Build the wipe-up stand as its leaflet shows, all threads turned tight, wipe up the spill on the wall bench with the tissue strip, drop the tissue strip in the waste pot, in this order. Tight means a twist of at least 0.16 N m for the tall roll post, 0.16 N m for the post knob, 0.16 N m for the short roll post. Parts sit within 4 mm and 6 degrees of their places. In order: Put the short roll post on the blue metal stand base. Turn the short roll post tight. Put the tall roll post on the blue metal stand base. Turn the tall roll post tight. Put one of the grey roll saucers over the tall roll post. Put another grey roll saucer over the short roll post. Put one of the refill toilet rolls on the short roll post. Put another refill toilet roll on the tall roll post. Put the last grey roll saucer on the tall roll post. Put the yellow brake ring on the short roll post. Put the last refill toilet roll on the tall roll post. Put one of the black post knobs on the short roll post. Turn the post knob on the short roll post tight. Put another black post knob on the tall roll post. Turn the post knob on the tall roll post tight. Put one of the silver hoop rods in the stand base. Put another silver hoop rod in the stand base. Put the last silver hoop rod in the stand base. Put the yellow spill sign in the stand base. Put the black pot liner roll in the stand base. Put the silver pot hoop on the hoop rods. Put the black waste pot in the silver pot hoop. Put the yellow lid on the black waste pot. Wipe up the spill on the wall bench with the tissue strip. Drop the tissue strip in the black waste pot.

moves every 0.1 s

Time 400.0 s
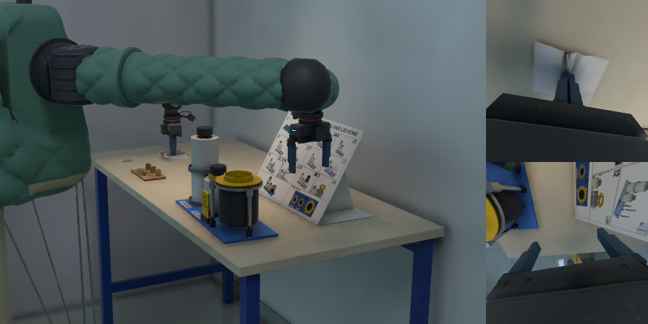C514 R549632757500600500582500558109e531554633 L434674974500600500533500406002e333570912

L500493500
L500483499
L495474496
L486469491
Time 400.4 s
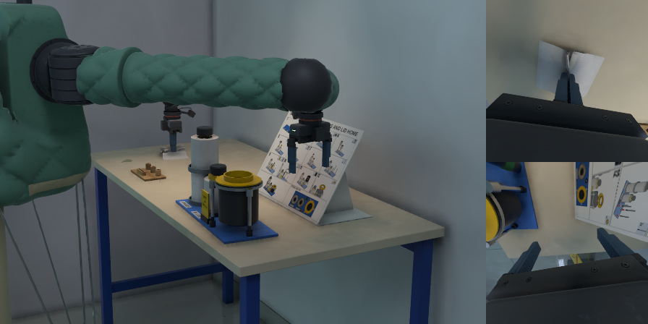C514 R549632757500600500582500558109e531554633 L433668974500600500533500406002e330568913

L475472485
L466480478e465490499
L459490474e463491498
L458494473
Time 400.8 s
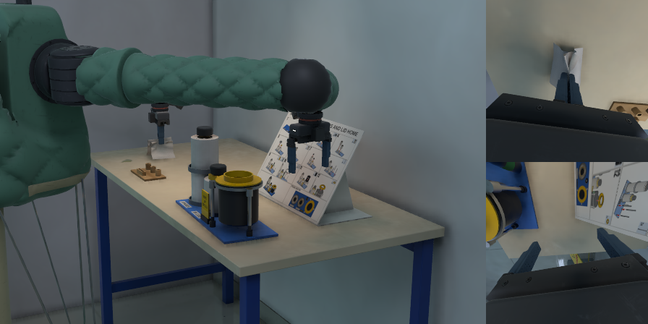C514 R548632757500600500582500558109e531554633 L421660966500600501533501406002e313562912

L459496474
L463498476
L469504479
L478515485
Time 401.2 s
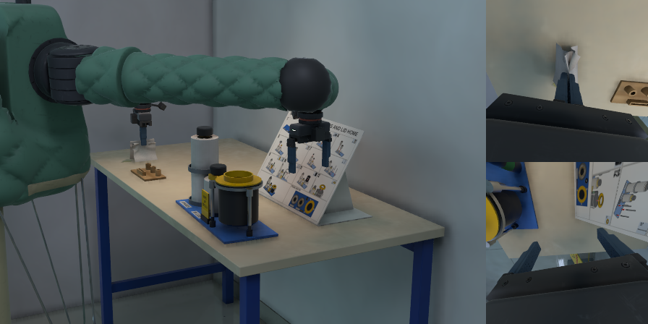C514 R548631757500600500582500558109e531554633 L406660957500600501533501406002e295561909

L484524489
L487526491e502507500
L491521493e505505501
L495515496e508506502
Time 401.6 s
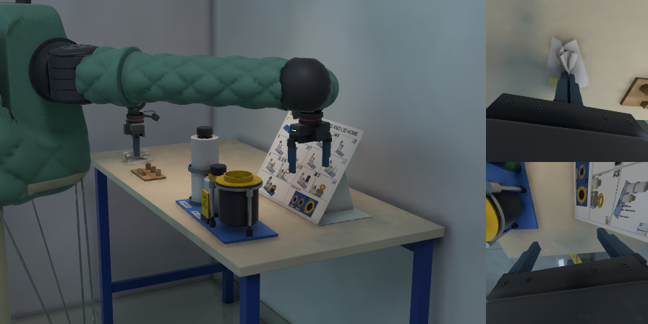C514 R549632757500600500582500558109e531554633 L400670953500600500533500406002e293564908

L498509498e509505502
L500503498
hold
hold
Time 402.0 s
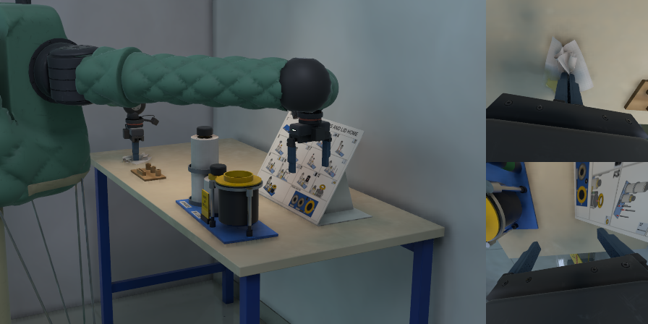C514 R548632757500600500582500558109e531554633 L400673953500600500533500406002e293565908

hold
hold
hold
L508497482
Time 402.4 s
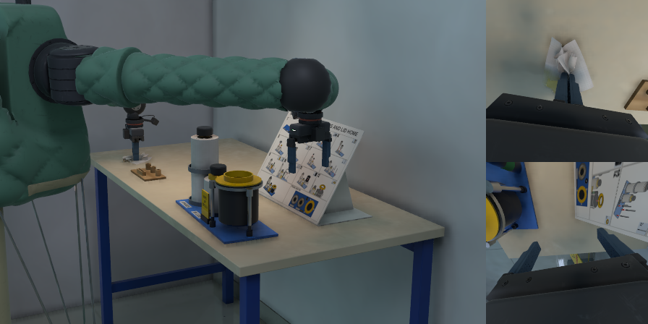C514 R548632757500600500582500558109e531554633 L400673953500600500533500406002e293565908

L515497465
L516498455
L511498455e508501502
L504498458e504500501
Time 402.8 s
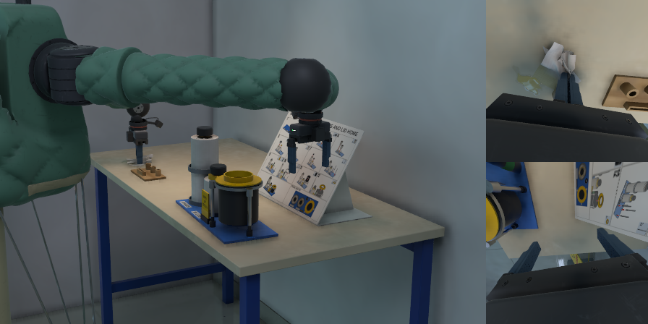C514 R548632757500600500582500558109e531554633 L405673937500600501533501406002e293565908

L498498465e500500500
L490499477e496500499
L484499489
L480499504
